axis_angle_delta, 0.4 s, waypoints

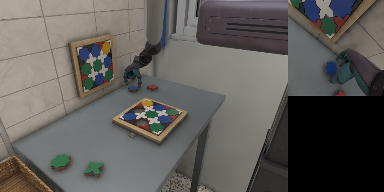R 583 -167 38, 0 0 -100, 100 7 0, 41, tips 15 8 125, 15 85 126, 6 43 74, -10 40 66, -21 39 59. Base. Camera -7 540 449, 52 -71 -47, -81 -59 -1

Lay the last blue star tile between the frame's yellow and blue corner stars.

position: -0.1 0.1 -1.8; rotation: -0.83 -0.56 0.08 0.1; gripper: 3.6; thumb: 0.0 0.3 0.0; index: 0.0 -0.5 0.0; middle: 0.0 0.0 0.0; ring: 0.0 0.0 0.0; little: 0.0 0.0 0.0
